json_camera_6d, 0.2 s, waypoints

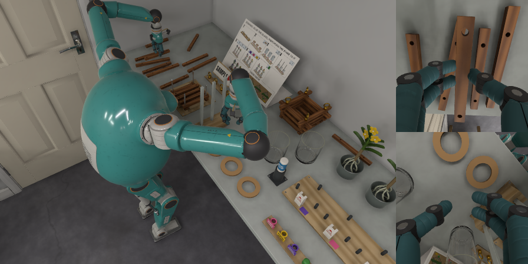R 150 -48 1292, -1 64 77, -97 -18 14, 25, tips 0 -22 146, 12 21 147, -12 20 146. L -230 -466 1791, -2 62 79, 52 68 -52, 12, tips 0 15 145, 12 -14 146, -12 -14 146. Base. Camera 1178, 1 -63 -78
{"right": {"position": [0.150, -0.048, 1.292], "rotation": [-0.224, 0.749, -0.624, -0.975, -0.178, 0.137], "gripper": 0.025, "thumb": [0.000, -0.022, 0.146], "index": [0.012, 0.021, 0.147], "middle": [-0.012, 0.020, 0.146]}, "left": {"position": [-0.230, -0.466, 1.791], "rotation": [0.856, -0.398, 0.331, 0.517, 0.677, -0.524], "gripper": 0.012, "thumb": [0.000, 0.015, 0.145], "index": [0.012, -0.014, 0.146], "middle": [-0.012, -0.014, 0.146]}, "base": [0.000, 0.000, 0.000]}

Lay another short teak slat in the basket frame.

{"right": {"position": [0.151, -0.048, 1.293], "rotation": [-0.224, 0.749, -0.624, -0.975, -0.178, 0.137], "gripper": 0.025, "thumb": [0.000, -0.021, 0.146], "index": [0.012, 0.021, 0.147], "middle": [-0.012, 0.021, 0.146]}, "left": {"position": [-0.197, -0.440, 1.752], "rotation": [0.856, -0.395, 0.334, 0.517, 0.673, -0.528], "gripper": 0.000, "thumb": [0.000, -0.010, 0.131], "index": [0.012, 0.005, 0.137], "middle": [-0.012, 0.005, 0.137]}, "base": [0.000, 0.000, 0.000]}
